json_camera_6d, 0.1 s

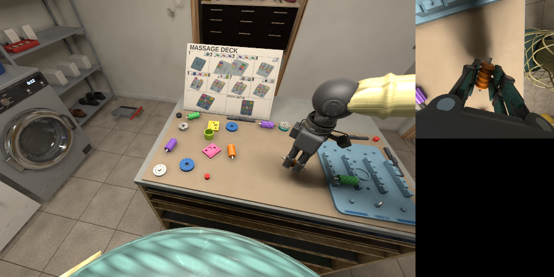R 272 72 539, -1 68 73, -64 55 -53, 28. Camera 538, 0 -69 -73
{"arm": {"position": [0.272, 0.072, 0.539], "rotation": [0.765, 0.477, -0.434, -0.645, 0.555, -0.526], "gripper": 0.028}}

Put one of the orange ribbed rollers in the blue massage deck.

{"arm": {"position": [0.331, 0.071, 0.542], "rotation": [0.880, 0.346, -0.325, -0.475, 0.643, -0.600], "gripper": 0.019}}
